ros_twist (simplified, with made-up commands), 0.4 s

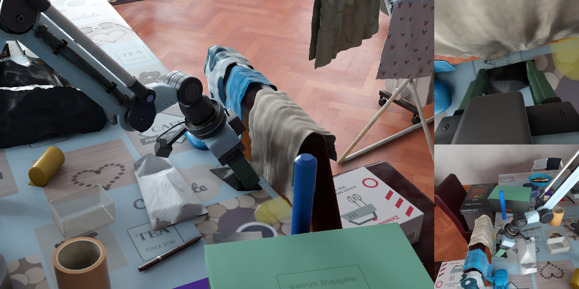R 451 231 686, 47 13 -88, 27 -96 0, 61. Camera 290 -704 1379, 10 82 -56, 99 -13 -1

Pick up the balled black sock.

twist: {linear: {x: 0.000, y: 0.000, z: 0.002}, angular: {x: 0.00, y: 0.00, z: 0.00}}
gripper: {position: 0.051}
